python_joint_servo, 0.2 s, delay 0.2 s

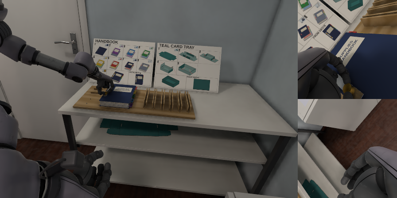R joints -39 19 122 49 -51 95, 273 -206 183, 37 90 -23, 26 -34 -91, 16, tips 15 31 124, 22 62 125, 5 62 125, -12 63 122, -31 63 109. L joints -26 7 90 -31 -42 67, 287 379 54, 0 0 -100, -73 -69 0, 5, tips 15 -31 108, 22 -58 109, 5 -45 63, -12 -42 56, -28 -40 51. Torso joints 674. Base. Camera 297 -485 491, 23 85 -48, 97 -23 5
right.servo_j([-0.683, 0.337, 2.133, 0.851, -0.883, 1.666])
right.gripper.move(0.016)
right.move_thumb(0.015, 0.031, 0.124)
right.move_index(0.022, 0.062, 0.125)
right.move_middle(0.005, 0.062, 0.125)
right.move_ring(-0.012, 0.063, 0.122)
right.move_little(-0.031, 0.063, 0.109)
left.servo_j([-0.447, 0.120, 1.569, -0.543, -0.738, 1.169])
left.gripper.move(0.005)
left.move_thumb(0.015, -0.031, 0.108)
left.move_index(0.022, -0.058, 0.109)
left.move_middle(0.005, -0.045, 0.063)
left.move_ring(-0.012, -0.042, 0.056)
left.move_little(-0.028, -0.040, 0.051)
torso.move(0.674)
base.move(0.000, 0.000, 0.000)

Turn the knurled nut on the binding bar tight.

right.servo_j([-0.685, 0.340, 2.134, 0.850, -0.881, 1.668])
right.move_thumb(0.016, 0.031, 0.124)
right.move_index(0.022, 0.063, 0.125)
right.move_middle(0.005, 0.062, 0.126)
left.servo_j([-0.501, 0.303, 1.664, 0.213, -0.517, 0.119])
left.gripper.move(0.000)
left.move_thumb(0.019, -0.049, 0.100)
left.move_index(0.021, -0.041, 0.098)
left.move_little(-0.027, -0.040, 0.051)
